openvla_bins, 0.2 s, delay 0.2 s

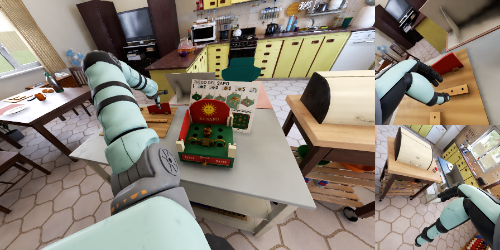R 401 12 -26, 12 77 63, 89 -36 27, 81, tips 13 -10 103, 18 89 104, 3 90 105. L -183 -123 810, 16 73 66, 30 60 -74, 26, tips 12 -20 105, 18 -58 105, 3 -58 105. Base. Head 64 36. Camera 574, -12 -77 -63

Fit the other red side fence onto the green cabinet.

128 128 128 128 128 128 255 128 128 128 128 128 128 128 128 128 128 128 128 128 128 128 82 128 128 128 128 128 128 128 128 128 106 165 118 128 128
